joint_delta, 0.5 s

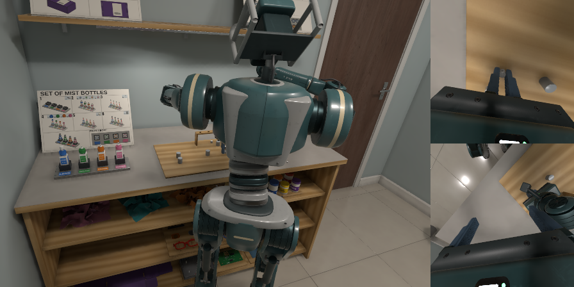R joints 91 14 -79 96 -88 101 -98, 416 3 256, 0 0 -100, 0 100 0, 110. L joints 75 34 -101 95 76 -72 95, 448 138 20, -1 0 -100, -52 85 0, 13. Torso joints 441. Base. Camera -767 36 663, 89 11 -44, 17 -98 8

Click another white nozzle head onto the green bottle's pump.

R500499500500500500501500 L557677503640530472449487 B500500500
